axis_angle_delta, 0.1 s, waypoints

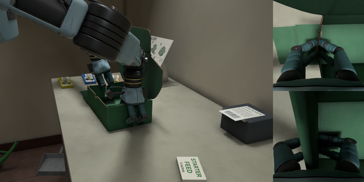R 442 -103 8, -6 -5 -100, -8 100 -4, 7, tips 19 -17 108, 19 6 108, -19 7 108, -19 -17 108. L 424 146 58, 26 1 -96, 5 -100 0, 0, tips 19 5 130, 19 -8 131, -19 -8 129, -19 8 129. Base. Camera 193 -816 391, 33 88 -33, 94 -35 1

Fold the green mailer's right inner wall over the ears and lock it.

right position: -0.1 -0.2 -1.0; rotation: 0.38 0.91 -0.13 0.4; gripper: 0.6; thumb: 0.0 0.0 0.1; index: 0.0 -0.1 -0.1; middle: 0.0 0.1 0.1; ring: 0.0 0.1 -0.1
left position: 0.2 0.1 -0.3; rotation: 0.96 0.26 -0.01 0.3; gripper: 0.0; thumb: 0.0 -1.5 -0.8; index: 0.0 1.7 -0.8; middle: 0.0 0.4 -0.1; ring: 0.0 -0.4 -0.1
base: 0.0 0.0 0.0
